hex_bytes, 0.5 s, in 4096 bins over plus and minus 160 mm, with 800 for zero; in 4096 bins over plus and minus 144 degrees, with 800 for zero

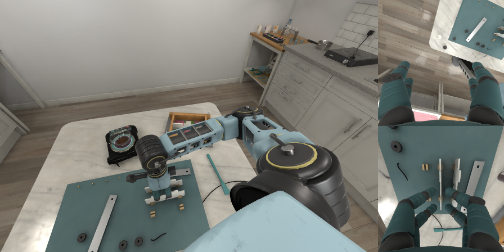R -91 536 217, 1 100 0, -23 0 97, 15, tips 19 -16 131, 19 16 131, -19 16 131, -19 -16 131. L -479 178 -110, 0 100 0, 85 0 53, 112, tips 19 66 131, 19 -66 131, -19 -66 131, -19 66 131. Base. Head -43 46. Camera 653, 0 71 70, 100 0 0

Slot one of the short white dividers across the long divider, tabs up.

7FD7FE8627FD800803DCC8008008008008008008008008008008008007FF8097FD800800800000800800800800800800800800800800800800800800800800800
